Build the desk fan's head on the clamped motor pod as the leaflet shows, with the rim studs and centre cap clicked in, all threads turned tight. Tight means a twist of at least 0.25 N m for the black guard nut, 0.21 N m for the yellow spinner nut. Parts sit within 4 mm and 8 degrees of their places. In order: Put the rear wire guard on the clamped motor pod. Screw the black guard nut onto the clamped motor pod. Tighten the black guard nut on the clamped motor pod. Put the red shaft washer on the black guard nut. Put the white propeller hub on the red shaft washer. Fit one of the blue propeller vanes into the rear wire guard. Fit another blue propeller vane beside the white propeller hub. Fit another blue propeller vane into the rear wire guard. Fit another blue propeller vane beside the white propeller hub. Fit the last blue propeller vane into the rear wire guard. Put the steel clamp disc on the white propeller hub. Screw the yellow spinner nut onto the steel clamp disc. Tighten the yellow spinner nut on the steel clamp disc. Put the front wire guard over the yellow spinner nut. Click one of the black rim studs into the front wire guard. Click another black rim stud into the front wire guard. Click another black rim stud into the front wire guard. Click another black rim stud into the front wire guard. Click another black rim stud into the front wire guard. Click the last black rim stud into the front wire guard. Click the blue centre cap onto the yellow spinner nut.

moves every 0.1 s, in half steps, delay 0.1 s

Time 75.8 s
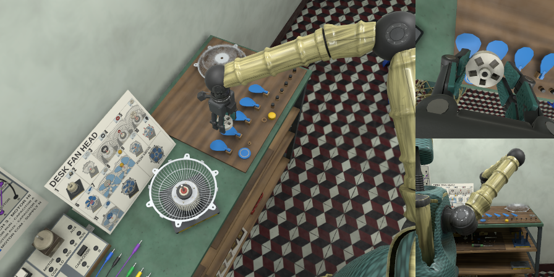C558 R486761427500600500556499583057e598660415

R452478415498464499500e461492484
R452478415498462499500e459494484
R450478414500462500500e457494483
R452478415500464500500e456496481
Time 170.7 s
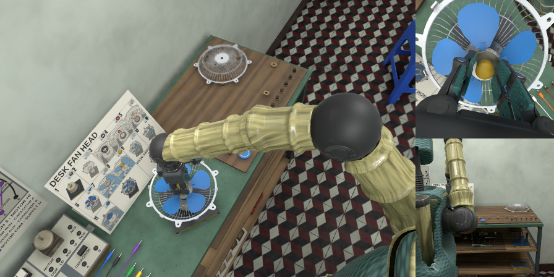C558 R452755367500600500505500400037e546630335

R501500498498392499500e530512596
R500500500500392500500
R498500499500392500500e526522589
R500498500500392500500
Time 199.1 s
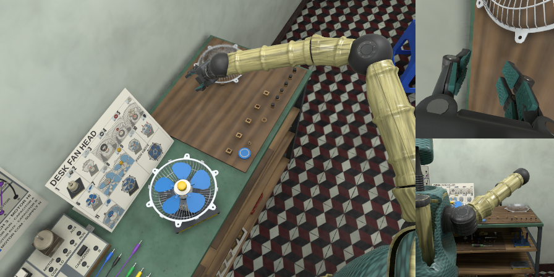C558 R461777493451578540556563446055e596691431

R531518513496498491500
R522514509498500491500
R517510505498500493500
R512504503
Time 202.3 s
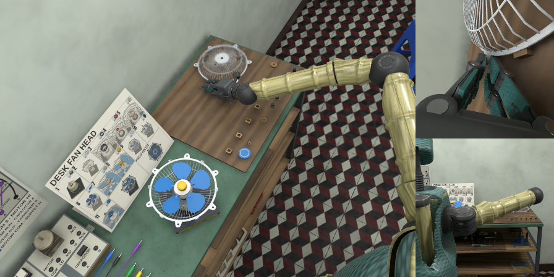C558 R471791496432544559533590471009e620720440

hold
hold
R499498498
hold
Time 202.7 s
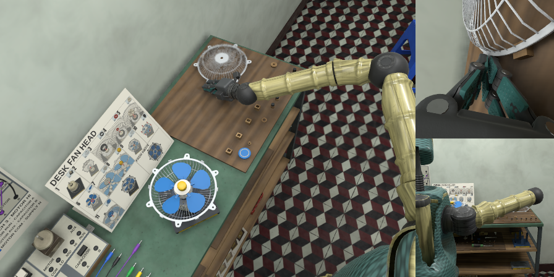C558 R471792496432544559533590471003e619721440

hold
hold
R501496498510500509500
R501494498519500520500
R504490501522500525500
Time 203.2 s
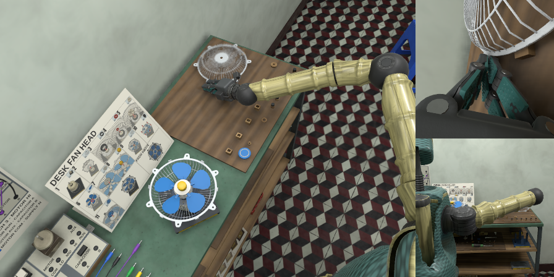C558 R471791496431540560531592474003e620723440

R504480501522500525500
R502466499524500526500
R501456498526500526500
R501454498522500523500
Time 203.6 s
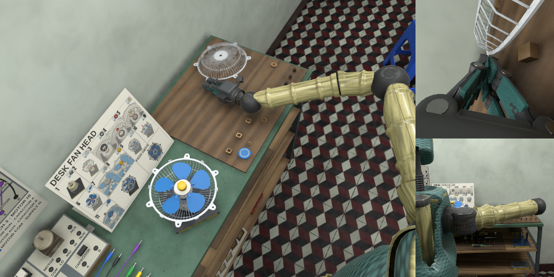C558 R471788496426520564515598486002e627738440

R501456496516500517500
R502462486510496509500
R502470471505492504500
R504476445502484501500
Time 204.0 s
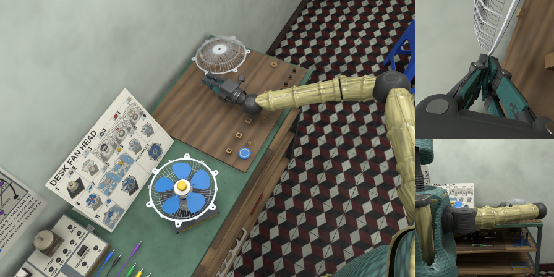C558 R471778495424500565500600500002e630743440

R505480420502474501500
R509478407502470501500e552504492
R508478400502468501500
R507476400502468501500
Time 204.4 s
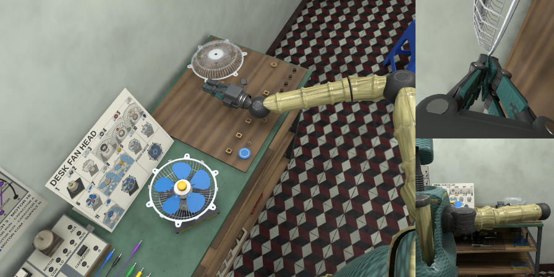C558 R473774479414500552499600500002e638742439

R507478400502468501500
R507478400502468501500
R508478400502470501500
R508478400502468501500
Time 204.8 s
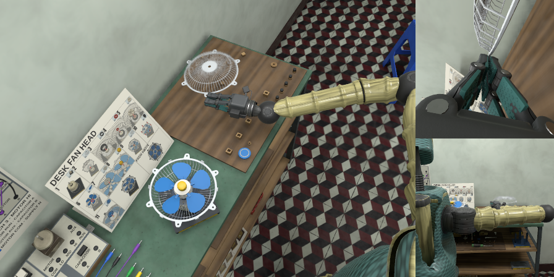C558 R474770461406499533499600500002e647743437

R508478402502468501500
R508478400502468501500
R508478402502470501500
R505482418502474501500
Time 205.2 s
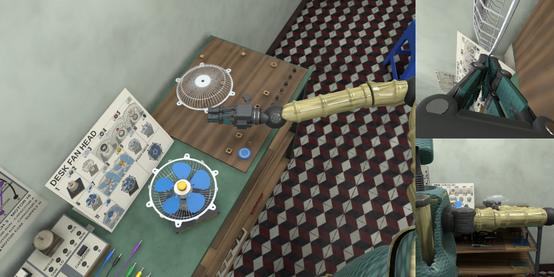C558 R477764436400499508499600500002e653746435

R503486434499480502500
R503488440499482502500
R504486445501482502500
R504488445502484501500
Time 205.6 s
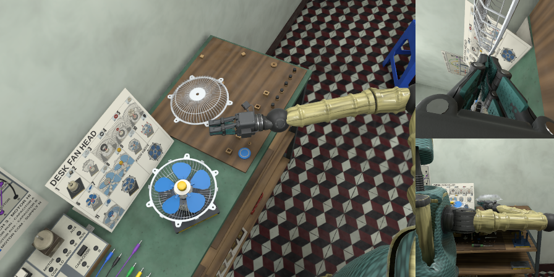C558 R478761421400498491498600499002e656755433

R506488445502484501500e500562485
R505486447501484502500e496558486
R504486437499482502500e491558487
R504482416499476502500e483560487
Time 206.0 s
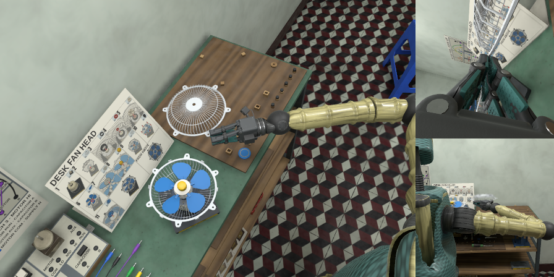C558 R479759411402499481499600499002e656768430

R507478404501470502500e479556487
R509476398501468502500e474550490
R508480400499470502500e466538494
R507484400499470502500e466522501
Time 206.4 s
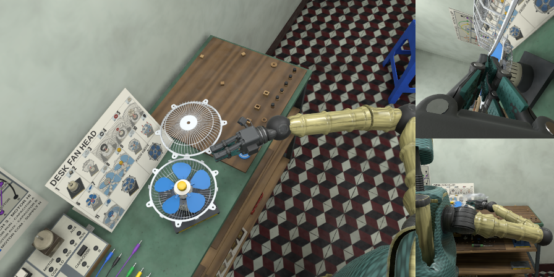C558 R482754390409498460498600498002e652778428

R509490398501468502500e464520502
R509498398501468502500
R508506400499468502500
R507510404499470502500
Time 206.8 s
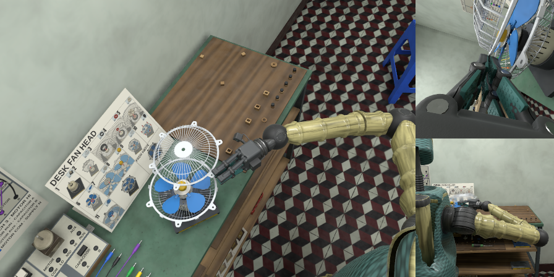C558 R484752372419497442498600498002e645783428

R507520421499476502500e462540489
R504532449499484502500e479538486
R503532474500492500500e491530487
Re498514493
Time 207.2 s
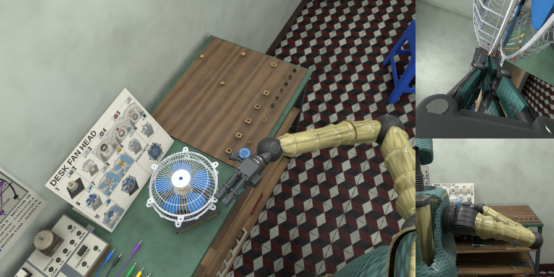C558 R486757353432496427498600496002e637791426

hold
hold
R498500499501500502500
hold
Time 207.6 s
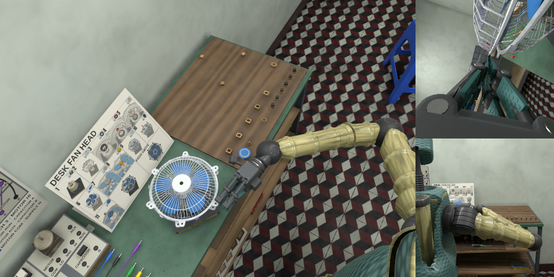C558 R486759352433496426498600496002e637792426

R501500498
R500500500499500504500
R497502503498500508500e498516491
R494504505497500510500e500512494
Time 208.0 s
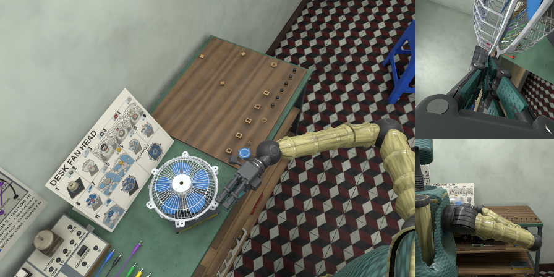C558 R486759352433495426497600496002e637793425

R495506503e500502500
R496508501
R496508499500500500500
R497510497
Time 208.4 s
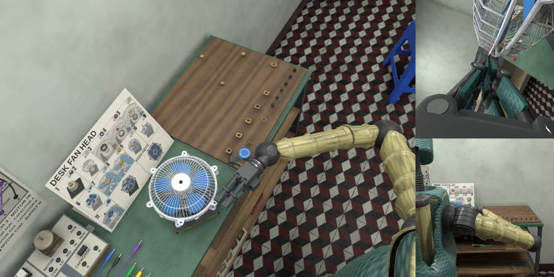C558 R485761353433492426494600495002e637794425

R497510495
R499508496
R499502498
hold
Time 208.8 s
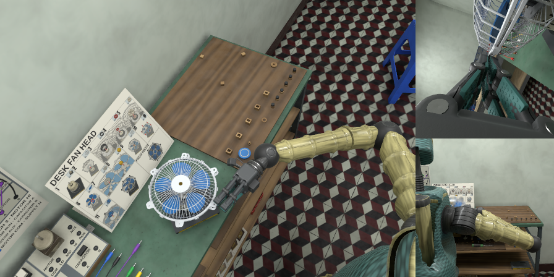C558 R484763352433492426494600494002e637796424

hold
hold
R500500500500500500510
R500500500500500500506
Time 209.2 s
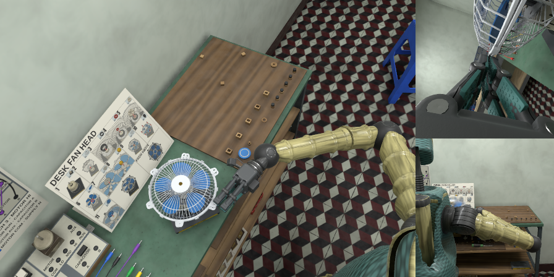C558 R484763352433492426494600494002e636795424

hold
hold
R502500501
R505500504
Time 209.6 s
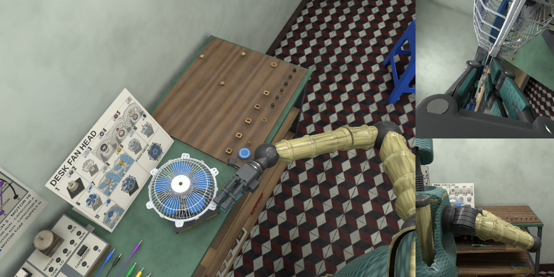C558 R484763352433492426494600494012e636795424

R507498506
R507496506
R505494504502502499500
R502490501506504495500
